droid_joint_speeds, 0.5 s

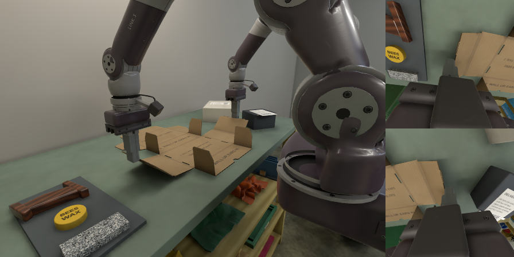R joints 10 24 15 99 0 41 -10, 455 -262 75, 0 -1 -100, 0 -100 1, 0. L joints 12 25 14 100 0 41 -12, 453 274 75, 1 0 -100, 0 -100 0, 0. Torso joints 669. Base. Camera 38 517 285, 62 -72 -30, -76 -65 -2

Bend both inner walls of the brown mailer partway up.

[0.10, 0.21, 0.12, -0.06, 0.00, -0.27, -0.10, 1.00, 0.09, 0.21, 0.12, -0.07, 0.00, -0.27, -0.09, 1.00, 0.001, 0.000, 0.000, 0.000]
